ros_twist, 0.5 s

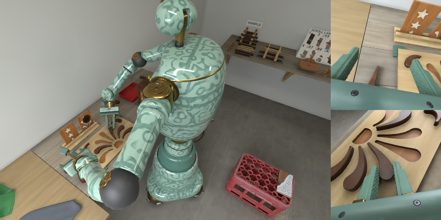R 400 136 829, -39 74 -55, 88 47 0, 26. L 404 424 930, 79 -23 -57, -28 -96 0, 90. Base. Camera -111 680 1667, 21 -68 -71, -94 -33 3

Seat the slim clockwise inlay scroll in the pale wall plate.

right_twist: {linear: {x: 0.000, y: 0.000, z: 0.010}, angular: {x: 0.00, y: -0.01, z: 0.01}}
right_gripper: {position: 0.041}
left_twist: {linear: {x: 0.000, y: 0.000, z: 0.000}, angular: {x: 0.00, y: 0.00, z: 0.00}}
left_gripper: {position: 0.090}
cmd_vel: {linear: {x: 0.000, y: 0.000}, angular: {z: 0.000}}
